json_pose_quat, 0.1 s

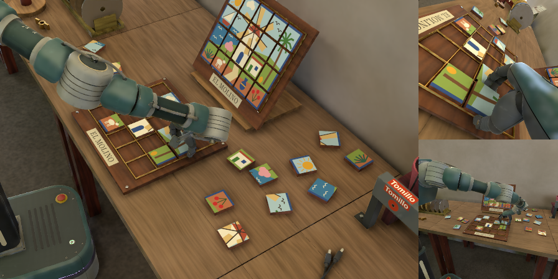R 502 -352 855, -2 16 -99, -20 97 17, 56, tips 16 12 124, 24 83 125, 7 82 125, -10 43 56, -22 42 51. Base. Camera 203 -1277 1848, 27 65 -71, 93 -37 1
{"arm": {"position": [0.502, -0.352, 0.855], "rotation": [0.004, 0.099, -0.992, -0.083], "gripper": 0.056, "thumb": [0.016, 0.012, 0.124], "index": [0.024, 0.083, 0.125], "middle": [0.007, 0.082, 0.125], "ring": [-0.010, 0.043, 0.056], "little": [-0.022, 0.042, 0.051]}, "base": [0.000, 0.000, 0.000]}

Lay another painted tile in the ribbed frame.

{"arm": {"position": [0.502, -0.351, 0.856], "rotation": [0.005, 0.100, -0.992, -0.083], "gripper": 0.059, "thumb": [0.016, 0.010, 0.124], "index": [0.024, 0.086, 0.125], "middle": [0.007, 0.085, 0.125], "ring": [-0.011, 0.043, 0.056]}}
